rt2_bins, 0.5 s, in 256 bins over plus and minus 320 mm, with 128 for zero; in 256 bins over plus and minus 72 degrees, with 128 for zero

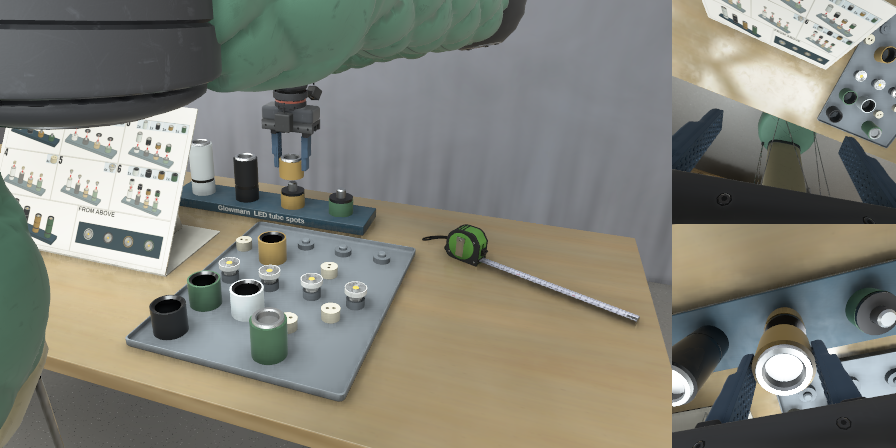R 946 -129 122, 0 0 -100, -17 -99 0, 51. L 617 173 483, 0 0 -100, 0 -100 0, 110. Camera -150 -400 511, 89 14 -43, 16 -99 1

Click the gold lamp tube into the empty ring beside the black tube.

0 128 127 127 128 128 128 163 128 128 128 128 128 128 0
